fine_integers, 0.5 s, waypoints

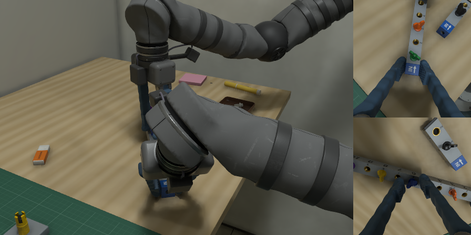R 631 -146 845, 0 0 -100, -47 88 0, 29. L 624 24 820, 2 -59 -81, -100 -4 0, 24. Camera 686 507 1207, -14 -88 -46, -99 15 1
63116,-14597,84511,7663,-30447,24,2900,62399,2421,81991,19004,-18332,6147,2411

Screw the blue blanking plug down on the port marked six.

63122,-14622,84494,24020,-20242,50,2900,62396,2422,82017,19002,-18334,6153,0
